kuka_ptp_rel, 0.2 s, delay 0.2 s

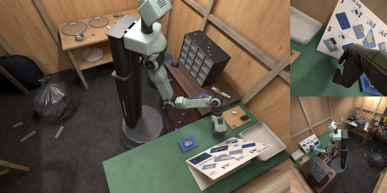R joints -2 19 110 -28 -101 44, 642 -63 61, 6 4 -100, 60 -80 1, 10, tips 22 35 129, 24 75 130, 8 52 89, -13 48 79. Torso joints 558. Base. Camera 337 -665 1103, -24 51 -83, 90 43 1

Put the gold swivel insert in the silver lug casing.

PTP_REL {A1 -3.81, A2 4.96, A3 -9.05, A4 -2.00, A5 1.36, A6 7.42}
GRIP(8.1)
SET_middle({middle_x 0.0, middle_y 0.2, middle_z 1.1})
SET_ring({ring_x 0.0, ring_y 0.1, ring_z 1.0})
